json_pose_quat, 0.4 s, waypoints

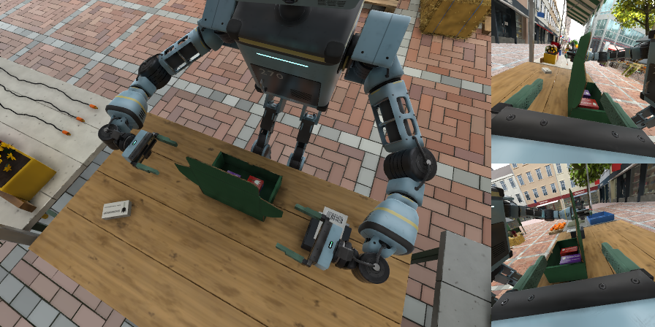R 555 -240 187, -6 100 -6, 100 6 0, 104. L 592 213 189, -6 -100 -1, -100 6 -1, 110. Base. Camera 768 209 828, -41 -26 -87, -44 89 -6
{"right": {"position": [0.555, -0.240, 0.187], "rotation": [0.499, -0.497, -0.531, -0.471], "gripper": 0.104}, "left": {"position": [0.592, 0.213, 0.189], "rotation": [0.509, 0.486, -0.520, 0.485], "gripper": 0.110}, "base": [0.000, 0.000, 0.000]}

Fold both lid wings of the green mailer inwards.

{"right": {"position": [0.586, -0.223, 0.196], "rotation": [0.517, -0.482, -0.515, -0.486]}, "left": {"position": [0.592, 0.213, 0.190], "rotation": [0.508, 0.489, -0.523, 0.480]}}
